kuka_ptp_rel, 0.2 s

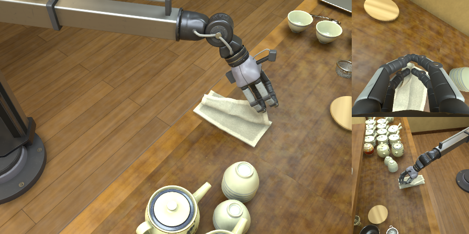R joints -74 295 295 -20 -50 96, 445 1166 81, 42 55 -72, 90 -34 27, 0, tips 18 -3 147, 18 6 148, -18 9 148, -18 -7 148. Torso joints 788. Camera 1017 854 791, -61 6 -79, 9 100 1

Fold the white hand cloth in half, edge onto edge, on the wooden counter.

PTP_REL {A1 1.95, A2 0.9, A3 0.9, A4 5.15, A5 -0.45, A6 -2.26}
